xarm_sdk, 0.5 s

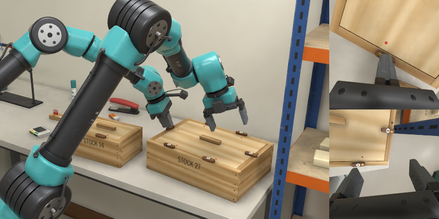R 586 -460 244, 18 -33 -93, 20 -91 36, 94. L 697 -179 132, 24 -29 -92, -96 -20 -19, 0. Camera -624 -930 801, 80 46 -38, 51 -86 2
right.set_servo_cartesian([586.4, -459.7, 243.7, 158.5, -5.5, 14.7])
right.set_gripper_position(849)
left.set_servo_cartesian([697.1, -179.3, 131.8, -168.4, -19.2, -82.1])
left.set_gripper_position(0)

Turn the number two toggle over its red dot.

right.set_servo_cartesian([586.5, -459.9, 243.6, 158.5, -5.5, 14.7])
left.set_servo_cartesian([689.3, -207.6, 131.6, -168.3, -19.2, -82.2])
left.set_gripper_position(2)
